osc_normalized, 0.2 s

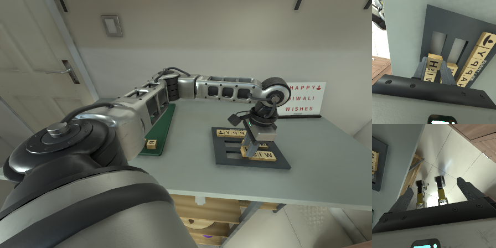R 386 -116 184, 0 0 -100, 0 -100 0, 110. L 445 166 57, 0 0 -100, 68 73 0, 33. Base. Head 52 37. Camera 93 68 390, 49 63 -61, 79 -62 0

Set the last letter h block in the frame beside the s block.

[0.000, 0.000, 0.000, 0.000, 0.000, 0.000, -1.00, 0.001, 0.000, -0.052, 0.000, 0.000, 0.000, 0.63, 0.000, 0.000, 0.000, 0.000, 0.000]
